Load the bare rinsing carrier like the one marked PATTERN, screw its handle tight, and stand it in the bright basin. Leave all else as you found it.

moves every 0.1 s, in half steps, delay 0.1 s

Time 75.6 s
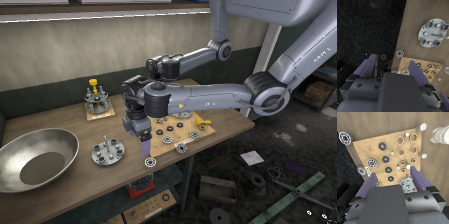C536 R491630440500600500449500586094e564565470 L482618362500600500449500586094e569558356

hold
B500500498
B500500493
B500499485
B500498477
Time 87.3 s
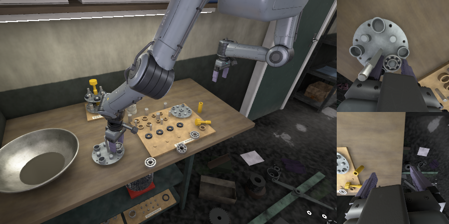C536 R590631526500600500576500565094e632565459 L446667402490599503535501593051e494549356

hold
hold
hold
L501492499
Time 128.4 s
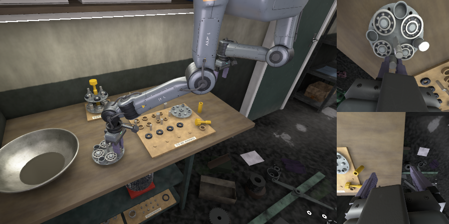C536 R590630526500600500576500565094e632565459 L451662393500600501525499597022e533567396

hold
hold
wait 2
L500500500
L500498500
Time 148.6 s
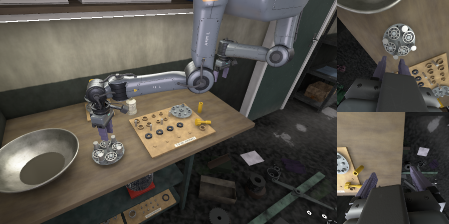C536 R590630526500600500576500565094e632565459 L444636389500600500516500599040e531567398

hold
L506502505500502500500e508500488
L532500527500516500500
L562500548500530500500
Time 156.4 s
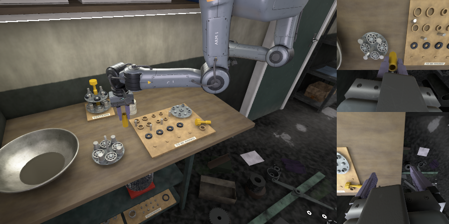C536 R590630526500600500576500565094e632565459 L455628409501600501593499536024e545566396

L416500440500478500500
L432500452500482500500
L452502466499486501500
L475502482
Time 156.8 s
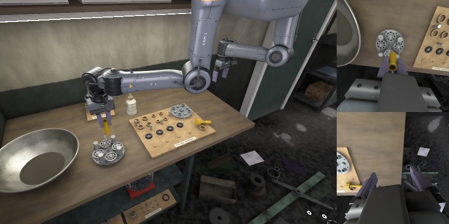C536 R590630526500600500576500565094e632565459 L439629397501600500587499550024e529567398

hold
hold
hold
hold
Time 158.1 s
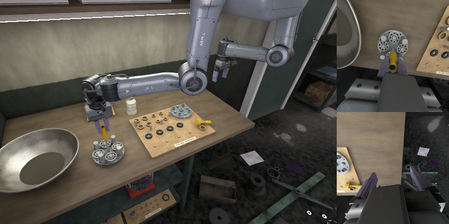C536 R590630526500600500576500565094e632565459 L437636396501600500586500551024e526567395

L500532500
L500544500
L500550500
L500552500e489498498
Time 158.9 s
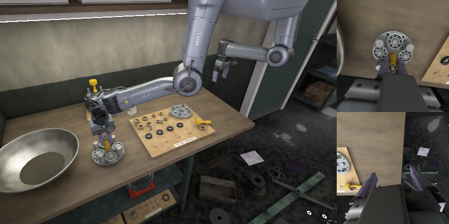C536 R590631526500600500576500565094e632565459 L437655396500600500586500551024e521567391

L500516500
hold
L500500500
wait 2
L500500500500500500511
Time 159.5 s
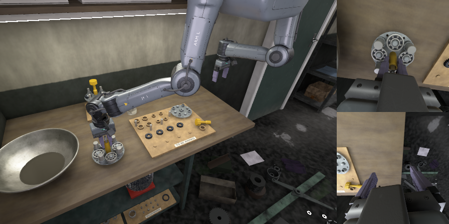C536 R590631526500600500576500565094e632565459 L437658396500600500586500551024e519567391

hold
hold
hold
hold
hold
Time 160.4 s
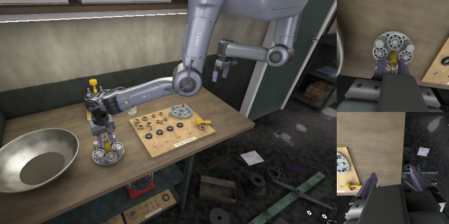C536 R590631526500600500576500565094e632565459 L437653396500600500586500551035e521567391

L501434501
L503444503
L515458514
L532476533
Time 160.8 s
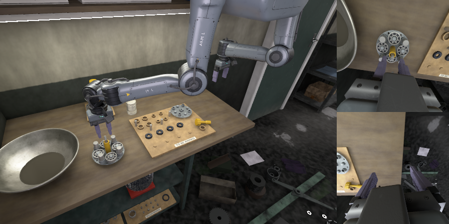C536 R590631526500600500576500565094e632565459 L438640396500600500586500551035e525567393

L554490551500500500497
L568498562
L576500569
L576502571
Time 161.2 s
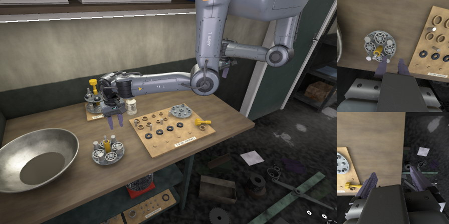C536 R590631526500600500576500565094e632565459 L450638408500600500586500551032e536567393

L576506571
L574508570
L576508569
L574508570
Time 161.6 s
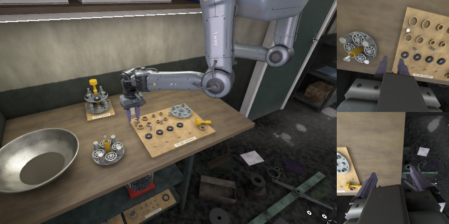C536 R590631526500600500576500565094e632565459 L467639424500600500586500551032e546565387

L574510570
L574510570
L576512571
L577514570
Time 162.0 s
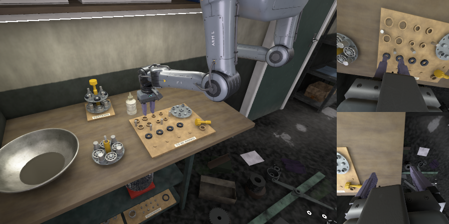C536 R590631526500600500576500565094e632565459 L483641440500600500586501551032e546563379

L576514569
L574516570501500499500
L573516571
L574518570
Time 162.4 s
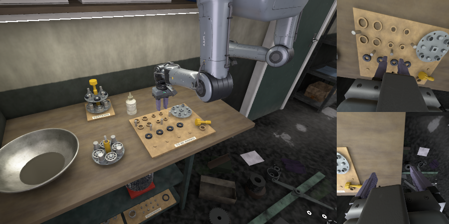C536 R590631526500600500576500565094e632565459 L500644456500600500586500551032e540564377

L576522569
L576524569
L573526569
L568532565
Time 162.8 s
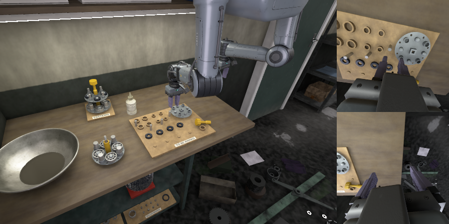C536 R590631526500600500576500565094e632565459 L517650471500600500586500551032e535566386

L558534555
L542534537
L523526519
L509512508
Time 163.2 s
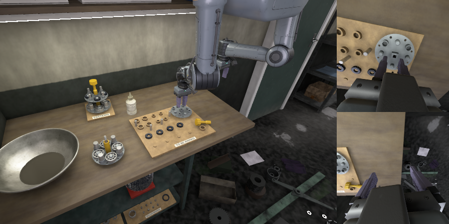C536 R590630526500600500576500565094e632565458 L528657482500600500586500551032e537567399

hold
hold
hold
L500520500
L497538500
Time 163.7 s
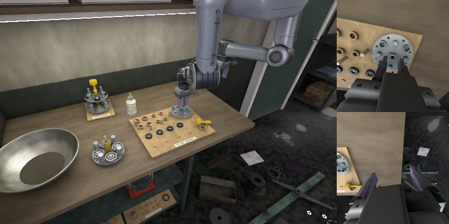C536 R590631526500600500576500565094e632565459 L528658482500600500586500551032e537567400

L499538501
L499530501
L500516500
hold
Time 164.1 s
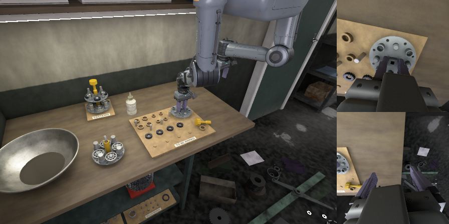C536 R590630526500600500576500565094e632565459 L528666482500600500586500551032e538566405

hold
L500500500500500500468
hold
hold
hold
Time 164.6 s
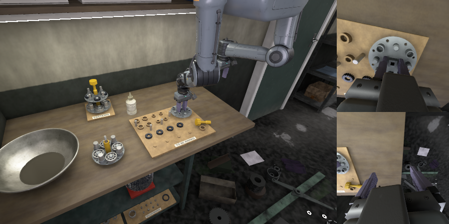C536 R590631526500600500576500565094e632565459 L528666482500600500586500551031e538566405

hold
hold
L500490500
L500470500
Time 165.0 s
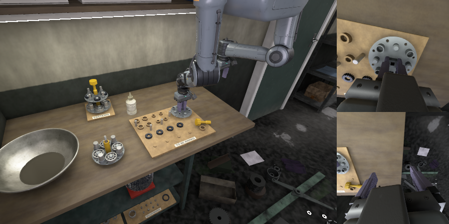C536 R590631526500600500576500565094e632565459 L528666482500600500586500551022e538566405

L499454499
L499444499
L491444492
L474452478
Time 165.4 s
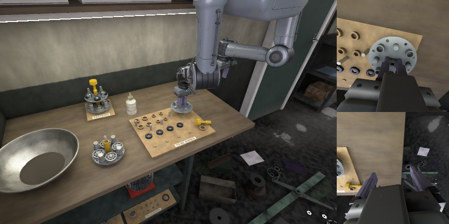C536 R590630526500600500576500565094e632565459 L528655482500600500586500551022e537567400

L454462459
L436466445500498500500
L427472437
L425478434
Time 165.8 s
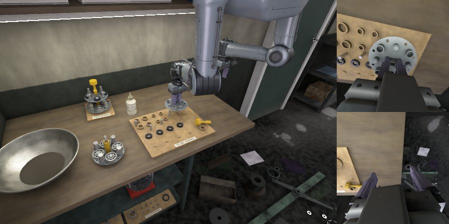C536 R590630526500600500576500565094e632565459 L516647472500600500585499552022e535567389

L423480433
L423482433
L425484434499498501500
L425486434
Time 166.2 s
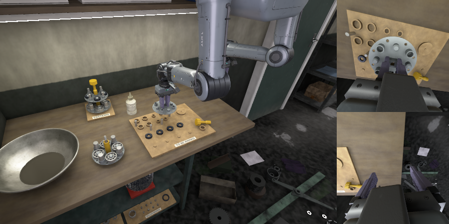C536 R590630526500600500576500565094e632565459 L500643457500600500585499552022e539565380

L423488433
L423490433
L423490433
L423490433500498500500
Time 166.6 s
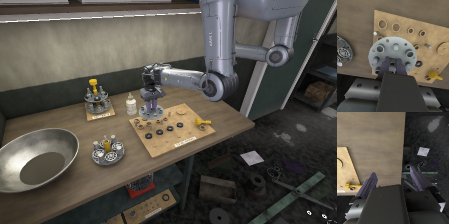C536 R590630526500600500576500565094e632565458 L483640441500600500585500553022e545564379

L423492433
L423494433
L422492434
L422494432499498501500
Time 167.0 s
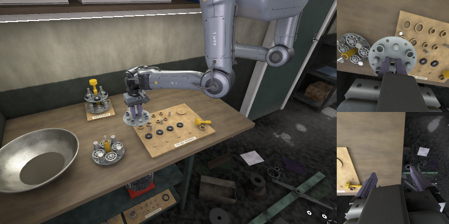C536 R590630526500600500576500565094e632565458 L466639426501600500585499553022e546565387

L423496433
L422496432
L423496433
L425500434500498500500
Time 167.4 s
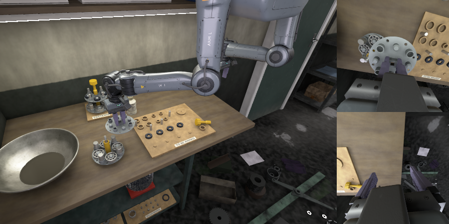C536 R590630526500600500576500565094e632565458 L449638411500600500584500554022e537567393

L433502443
L448500456
L469500471
L487500488
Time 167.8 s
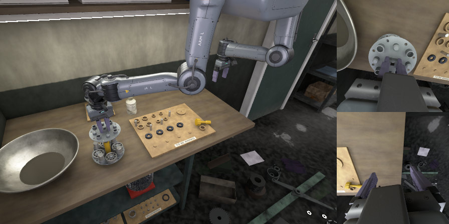C536 R590630526500600500576500565094e632565458 L436639400500600500584499555022e525567395

hold
hold
hold
L508506488
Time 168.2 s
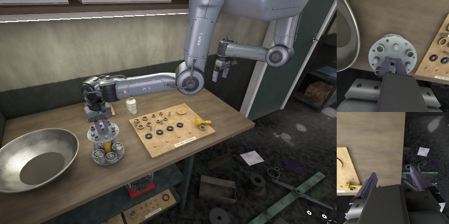C536 R590630526500600500576500565094e632565459 L435639399500600500584500555022e523567394

L514514480
L511514486
L503512494
L500512500
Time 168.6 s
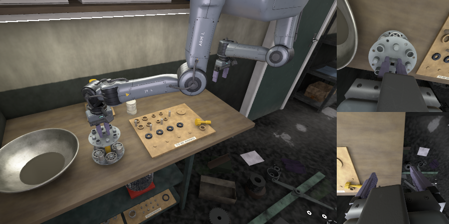C536 R590631526500600500576500565094e632565459 L437641396500600500584500555022e525567393

L500512500
L500512500
L499512499
L500512500
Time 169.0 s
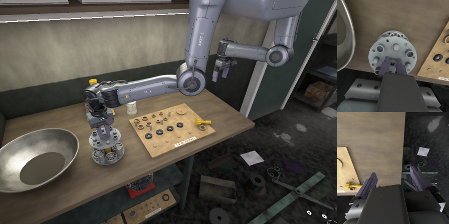C536 R590630526500600500576500565094e632565459 L437645396500600500584500555022e524567393

L499512501
L499514501
L500512500
L500514500
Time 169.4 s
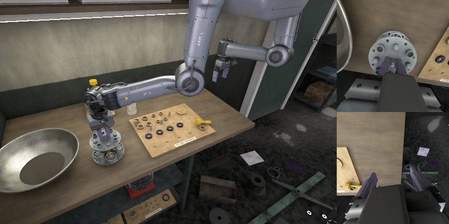C536 R590630526500600500576500565094e632565459 L437648396501600500584500555022e523567392

L500516500
Le499500504
L500500500
hold
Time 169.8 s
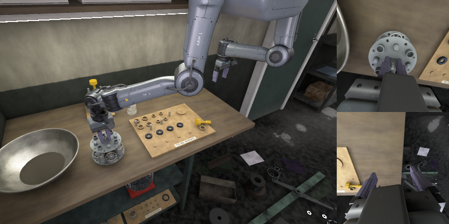C536 R590630526500600500576500565094e632565458 L437650396500600500584500555022e522567392

L500500500
L500500500500500500510
L500500500500500500508
hold
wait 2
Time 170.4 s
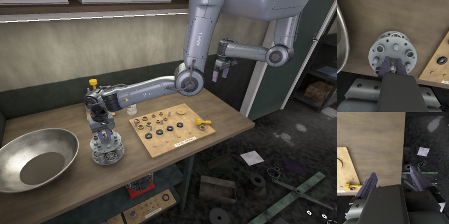C536 R590630526500600500576500565094e632565458 L437650396500600500584500555024e522567392

hold
L500496500
L500480500
L500462500
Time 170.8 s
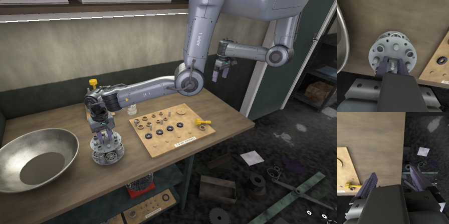C536 R590631526500600500576500565094e632565458 L437650396500600500584500555030e522567392

L500448500
L501442501
L512454508
L526472516499500499523
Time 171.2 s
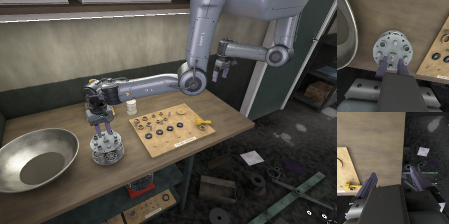C536 R590631526500600500576500565094e632565458 L437639396500600500584500555030e525567394

L550490531
L571504545500502500500
L582516550
L582524550
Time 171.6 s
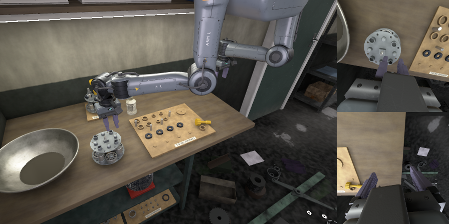C536 R590631526500600500576500565094e632565458 L447636403500600499584500554031e536567394

L582530550500502500500
L579536550
L576544547501502501500
L573550545
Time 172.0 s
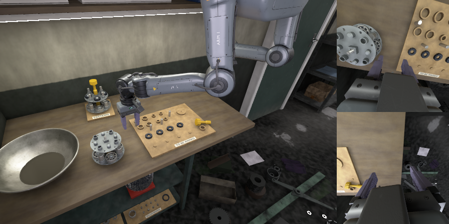C536 R590631526500600500576500565094e632565459 L466642414500600499585500553053e548564387

L566562541500502500500
L553568534e500500494
L535560522501502499500e497504509
L520546514e493504510
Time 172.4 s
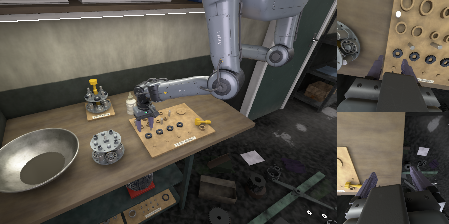C536 R590631526500600500576500565094e632565459 L480656423499600499585501552053e551563381

L506526503e493502504
Le499500501
hold
hold
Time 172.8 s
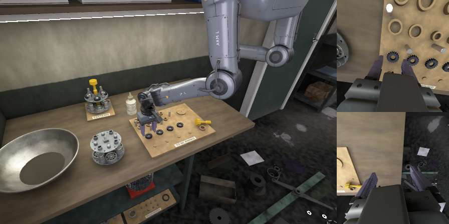C536 R590631526500600500576500565094e632565459 L482662424500600500586500551053e550563383

L499514501
L499530501
L499530501
L500524500
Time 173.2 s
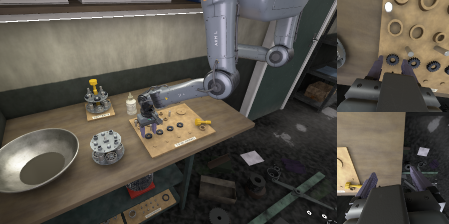C536 R590630526500600500576500565094e632565459 L482666425500600500586500551053e548564384

L500514500
hold
hold
L501500499499500501460
L501500499500500500460
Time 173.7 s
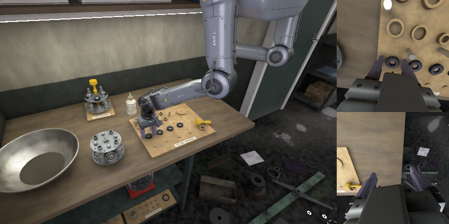C536 R590630526500600500576500565094e632565459 L482669425500600500586500551053e547564385

L500500500500500500460
hold
L500500500500500500463
hold
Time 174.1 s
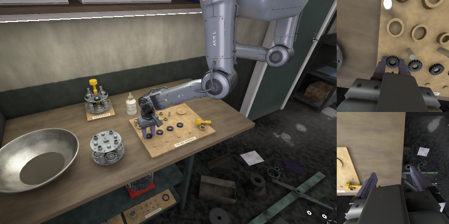C536 R590630526500600500576500565094e632565459 L482669425500600499586501552036e547564384

L500496500
L500480500
L496458499
L483438489
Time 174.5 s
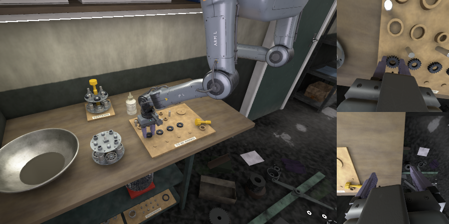C536 R590630526500600500576500565094e632565459 L482666425500600500586500552036e547564384

L465424478
L445426468
L432440458
L422454454500502500500
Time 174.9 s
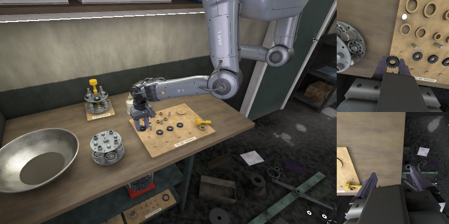C536 R590631526500600500576500565094e632565459 L473650419500600500586500551036e550563383

L418464450
L415476447
L418486450
L432496458
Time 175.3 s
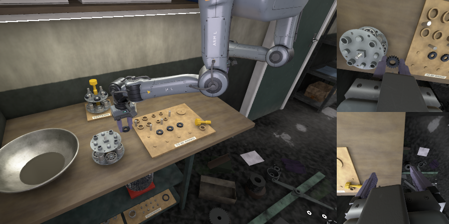C536 R590630526500600500576500565094e632565459 L455643408500600500586500551036e543566390

L451502470
L476504485
L493500496
hold
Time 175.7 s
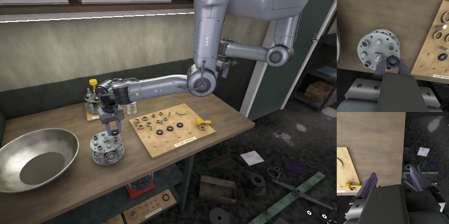C536 R590630526500600500576500565094e632565459 L446643402500600500586500551036e533567392

hold
L500508500
L500516500
L500522500
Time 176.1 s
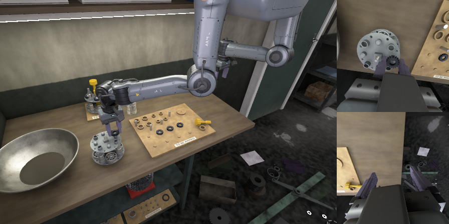C536 R590630526500600500576500565094e632565459 L446645402500600500586500551036e533567392

L500524500
L500520500
L500516500
L500510500
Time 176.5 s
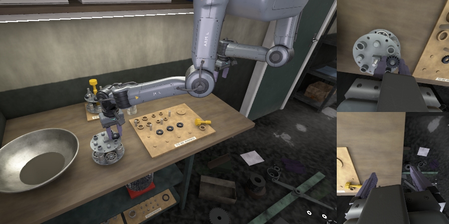C536 R590630526500600500576500565094e632565459 L446649402500600500586500551036e532567390

hold
hold
L500500500500500500510
L500500500500500500506
hold
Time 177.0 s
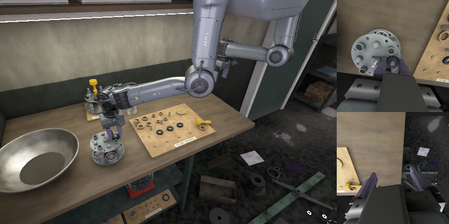C536 R590631526500600500576500565094e632565459 L446650402500600500586501551036e531567390

hold
hold
L500500500
L500498500
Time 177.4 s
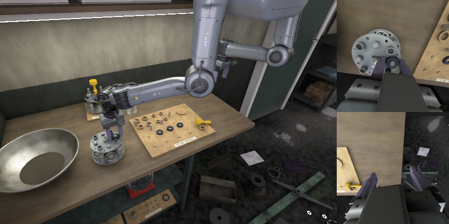C536 R590631526500600500576500565094e632565459 L446650402500600500586501551042e531567390

L503486503500498500500
L511474505500494500500
L536474520500486500500
L562482536500478500511
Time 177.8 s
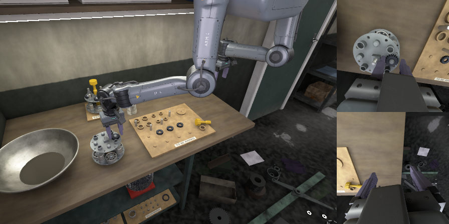C536 R590630526500600500576500565094e632565459 L447647403499600500585501553042e533567391

L582494550500472500500
L589504554500468500500
L592512557501466499500
L592516557501468499500
